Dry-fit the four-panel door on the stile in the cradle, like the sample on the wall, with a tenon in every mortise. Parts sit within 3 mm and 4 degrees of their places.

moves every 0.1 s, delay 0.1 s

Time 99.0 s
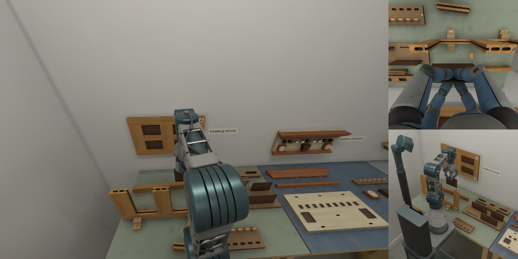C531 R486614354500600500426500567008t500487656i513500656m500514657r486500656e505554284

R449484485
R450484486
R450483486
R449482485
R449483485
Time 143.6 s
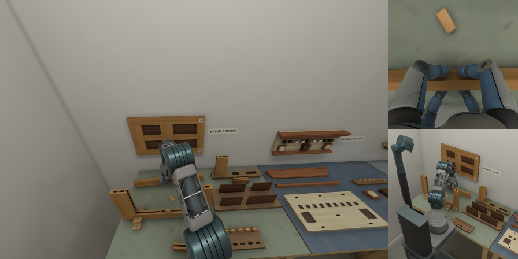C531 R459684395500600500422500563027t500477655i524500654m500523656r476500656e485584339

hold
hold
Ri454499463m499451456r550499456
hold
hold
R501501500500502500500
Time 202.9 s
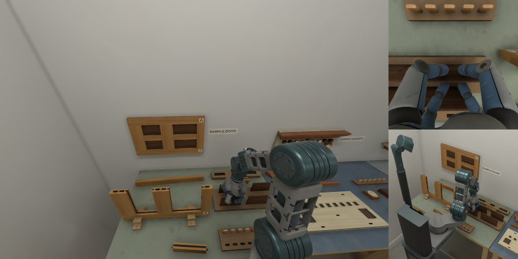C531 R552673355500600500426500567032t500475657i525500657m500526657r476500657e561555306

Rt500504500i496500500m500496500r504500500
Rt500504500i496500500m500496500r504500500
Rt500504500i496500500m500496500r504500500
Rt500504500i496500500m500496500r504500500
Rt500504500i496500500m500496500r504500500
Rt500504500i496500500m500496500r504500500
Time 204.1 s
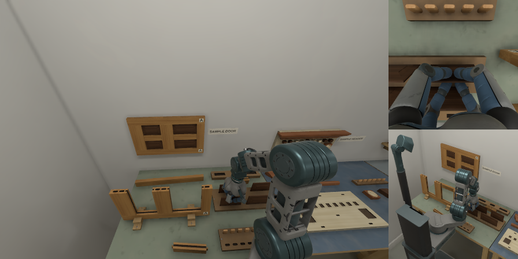C531 R552672355500600500426500567009t500487656i513500656m500514656r486500656e561555306

R500491500t500535472i452500450m500452452r550500449
R500482500
R500473500
R500465500
R498456500
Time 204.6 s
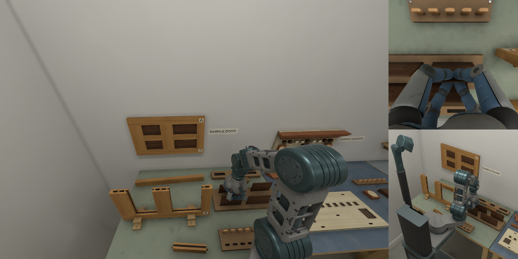C531 R552664355500600500426500567008t500487655i513500656m500514656r486500656e563554297

R494450501
R482451503
R470457505
R459465506
R453471506i454500452r548500450
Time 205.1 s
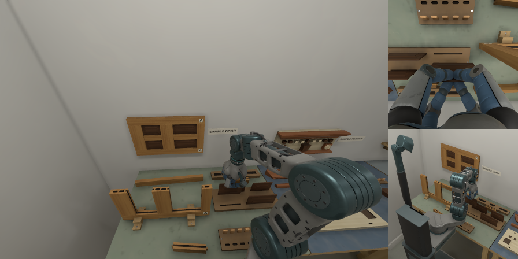C531 R542639356500600500426500567005t500488655i512500655m500512655r488500656e562554290

R450475506e487499516
R450476505
R450476503
R449477500
R449478497
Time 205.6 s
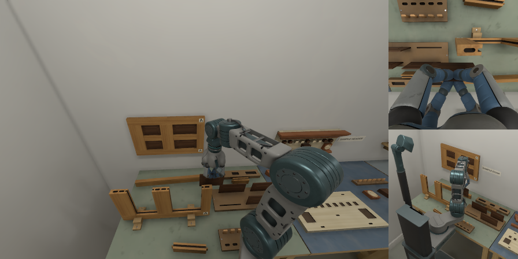C531 R516626359500600500426500567005t500488655i512500655m500512655r488500656e553554298

R449479494
R449481492
R449483489
R449484487
R450484485
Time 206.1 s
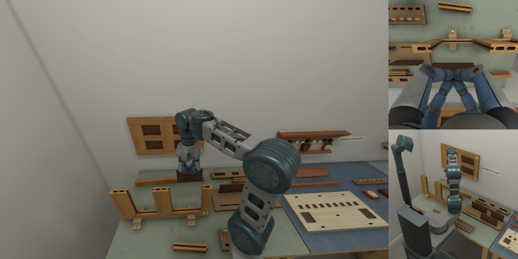C531 R488615354500600500426500567005t500488655i512500655m500512655r488500656e538554305

R449484485
R449484485
R449485485500500500500
R450485484
R450484485
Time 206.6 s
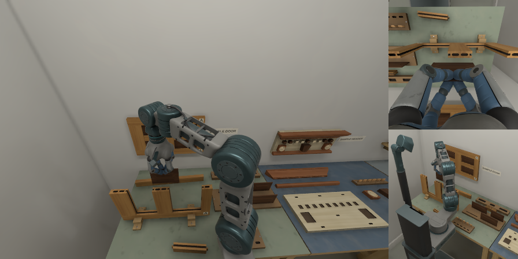C531 R461606346500600500426500567005t500488655i512500655m500512655r488500656e518556309

R451486485
R457498487
R467511490
R483518495
R495519499
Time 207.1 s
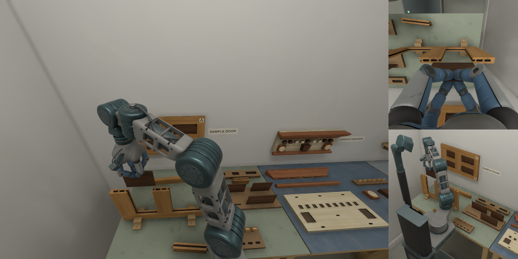C531 R439605340501600500426501567005t500488655i512500655m500512655r488500656e501559310

R501513500
hold
hold
hold
R499500502
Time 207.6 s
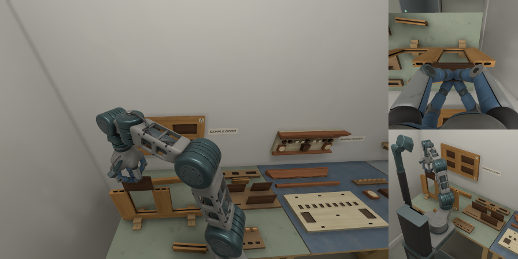C531 R438610340500600500426500567005t500488655i512500655m500512655r488500656e502559310

R499500504500499500500
R499501503
R500503501
R500504500
R500504500
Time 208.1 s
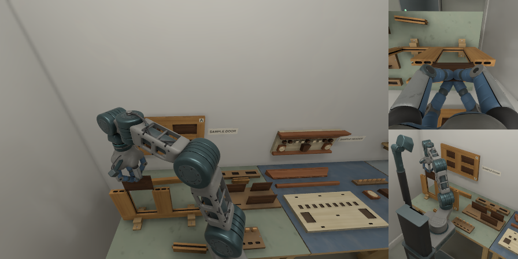C531 R438611341500600500425500567005t500488655i512500655m500512655r488500656e502559310

hold
hold
hold
R501510499
R501521499
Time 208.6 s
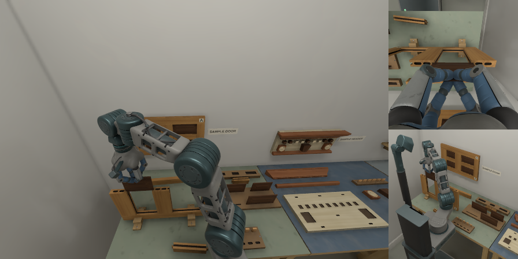C531 R438612341500600500425500567005t500488655i512500655m500512655r488500656e502559310

R501533500
R500541500e505504505
R500545500
R501546500
R501547499
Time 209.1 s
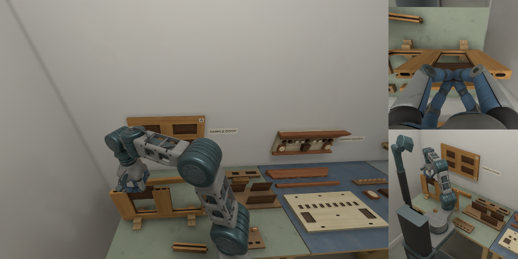C531 R438633340500600500425500567005t500488655i512500655m500512655r488500656e503561312

R500546500
R501542500
R501537500
R500527500
R500518500
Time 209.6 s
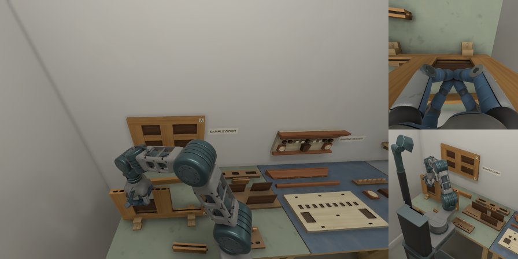C531 R438655340500600500425500567005t500488655i512500655m500512655r488500656e499564314

R501513499
R500510500
R500505500
hold
hold
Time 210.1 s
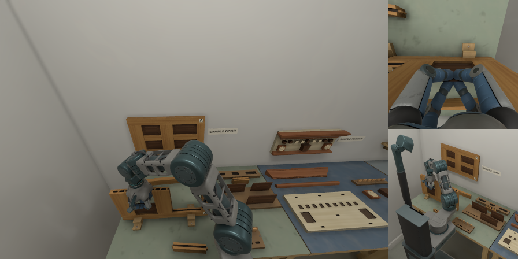C531 R438660340500600500425500567005t500488655i512500655m500512655r488500656e498565315

R500502500t500518489i472500480m500472480r529500479
R500500500t500500501i500500501m500499500r500500501
Rt500498500i502500500m500502500r498500500
Rt500496500i504500500m500504500r496500500
Rt500489500i511500499m500511500r489500499
R500499500t500480501i520500500m500520500r480500499
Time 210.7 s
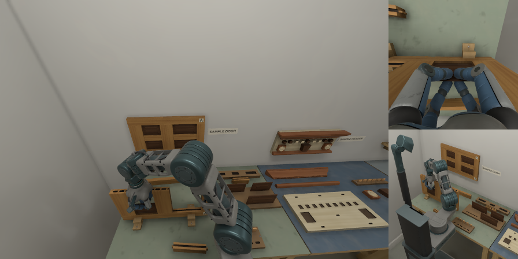C531 R438660340500600500425500567017t500483655i517500656m500518656r482500657e498565315

R500491500t500481501i519500501m500519501r481500500
R500480500t500490501i511500501m500510501r489500501
R500466500t500498501r497500501
R500455500r501500501
R500448500
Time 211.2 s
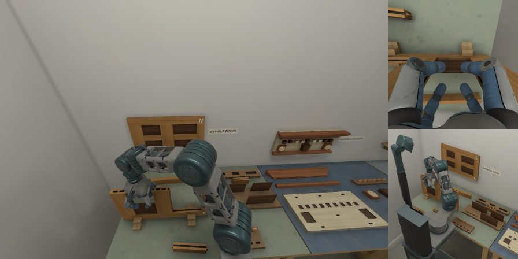C531 R438647340500600500425500566049t500466657i534500657m500534657r466500657e502562313

R502446501
R507447503
R516452507
R530467513
R542484519
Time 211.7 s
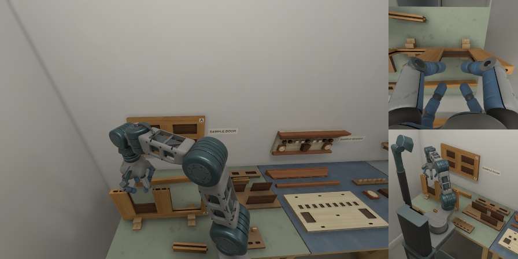C531 R445622343500600500425500566049t500466657i534500657m500534657r467500657e510558311

R549499522
R550509522
R549513521
R549514521
R549514521
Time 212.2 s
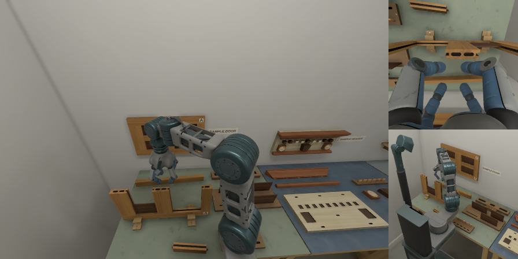C531 R471625355500600500425500566049t500466657i534500657m500534657r467500658e528555310

R549514521
R549514521e527500501
R549514521
R550514520
R549514518
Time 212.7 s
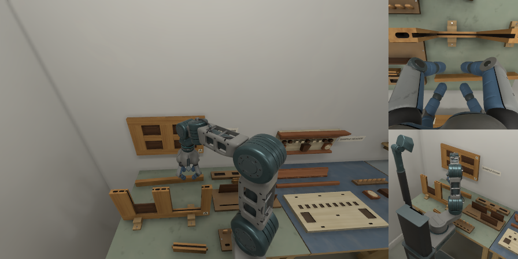C531 R500634367500600500425500566049t500466657i534500657m500534657r467500658e542555310

R550514515
R552514511
R552515506
R552515502
R553514497
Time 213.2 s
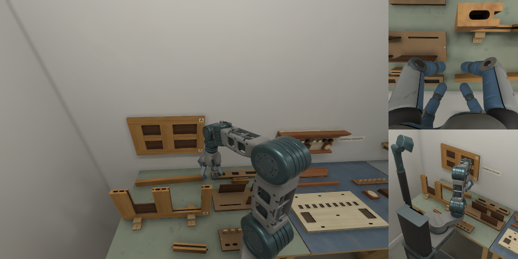C531 R526641371500600500425500566049t500466657i534500657m500534657r467500658e553555307

R553514493
R552514491
R552514490
R552515490500501500500
R552515489
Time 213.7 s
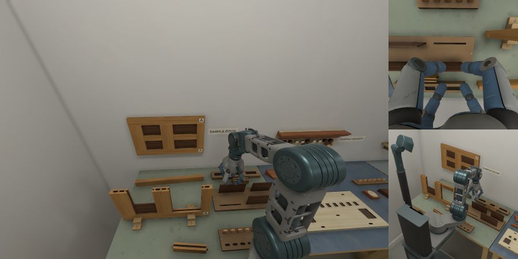C531 R554649366500600500426500567049t500466657i534500657m500534657r467500658e564555301

R552514489
R552514490
R551514490
R551514490
R550514490
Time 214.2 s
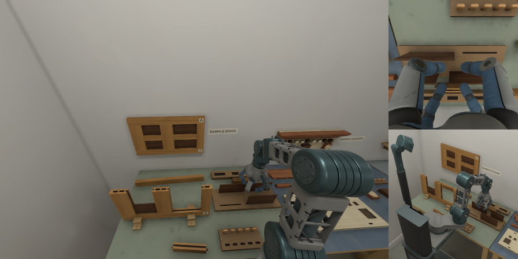C531 R582657360499600500426500567049t500466657i534500657m500534657r467500658e573555299

R545514491
R530516494
R515516497
R505510499
hold
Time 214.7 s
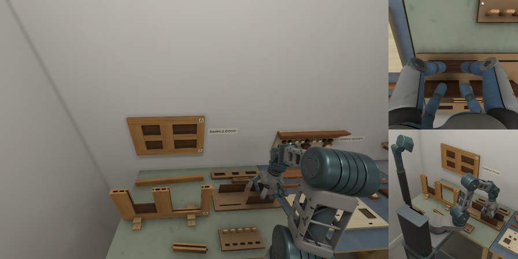C531 R596665357500600500426500567049t500466657i534500657m500534657r467500658e579557301

R499500500
R499500500
hold
hold
R500506500t500505500i497500500m500496500r505500500
R500513500
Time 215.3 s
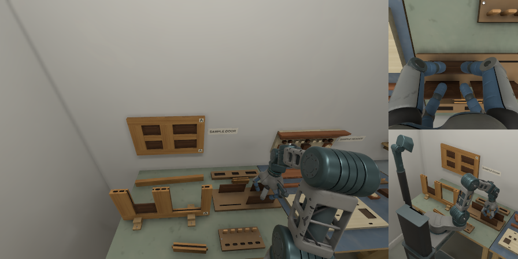C531 R596665357500600500426500567048t500466657i534500657m500534657r467500658e579557302

R500516500t500505500i496500501r505500500
R500514500t500505500i496500501m500496501r505500500
R499511500t500505500i496500500m500496500r505500500
R499508500t500505500i495500500m500496500r505500500
R500504500t500505500i495500500m500495500r505500500
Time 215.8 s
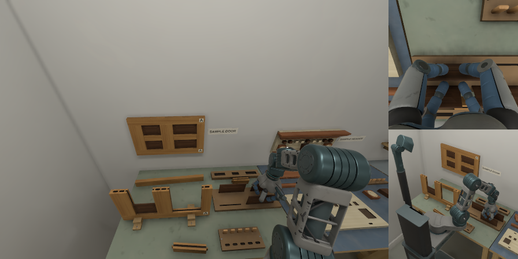C531 R596672357500600500426500567033t500476657i528500657m500527657r475500658e580559306

Rt500505500i495500500m500495500r505500500
Rt500505500i495500500m500495500r505500500
Rt500505500i495500500m500495500r505500500
Rt500505500i495500500m500495500r505500500
Rt500505500i495500500m500495500r505500500
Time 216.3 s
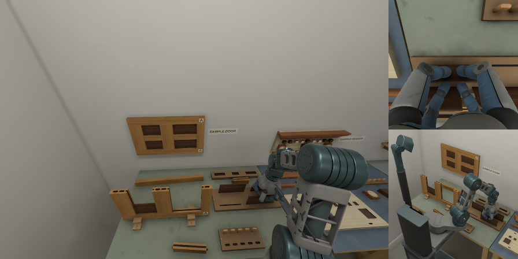C531 R596673357500600500426500567020t500482658i521500658m500521657r481500658e580559306

Rt500503500i495500500m500495500r503500500
Rt500499500i495500500m500495500r500500499
Rt500499499i495500500m500499500
Rt500503499i498500499m500498499r503500499
Rt500518491i477500486m500477486r526500486
Rt500531479i459500466m500458466r544500466
